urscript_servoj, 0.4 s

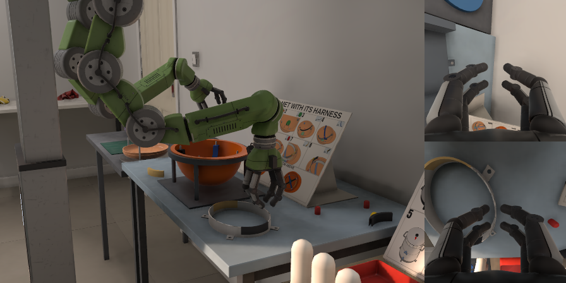R joints 18 -18 42 79 134 129 116, 419 -306 871, 0 0 -100, 100 -1 0, 18, tips 19 -17 147, 18 17 146, -18 17 146, -18 -17 147. L joints 14 -24 49 90 158 78 -28, 586 326 1034, 74 19 -64, 65 5 76, 26, tips 18 21 147, 18 -21 146, -18 -21 146, -18 21 147. Torso joints 801. Base. Camera -187 -1293 1293, 41 89 -22, 91 -42 -2
servoj([0.3130, -0.3175, 0.7360, 1.3818, 2.3320, 2.2583, 2.0299]) # right
rq_move(219) # right
set_thumb([0.019, -0.017, 0.147]) # right
set_index([0.018, 0.017, 0.146]) # right
set_middle([-0.018, 0.017, 0.146]) # right
set_ring([-0.018, -0.017, 0.147]) # right
servoj([0.2486, -0.4130, 0.8614, 1.5705, 2.7589, 1.3533, -0.4939]) # left
rq_move(202) # left
set_thumb([0.018, 0.021, 0.147]) # left
set_index([0.018, -0.021, 0.146]) # left
set_middle([-0.018, -0.021, 0.146]) # left
set_ring([-0.018, 0.021, 0.147]) # left
set_torso([0.801])
set_base([0.000, 0.000, 0.0000])

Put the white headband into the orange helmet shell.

servoj([0.3111, -0.3134, 0.7216, 1.3812, 2.3435, 2.2403, 2.0433]) # right
rq_move(220) # right
set_index([0.018, 0.017, 0.147]) # right
servoj([0.2502, -0.4127, 0.8611, 1.5709, 2.7622, 1.3522, -0.4960]) # left
set_index([0.018, -0.022, 0.147]) # left
set_base([0.000, 0.000, -0.0001])
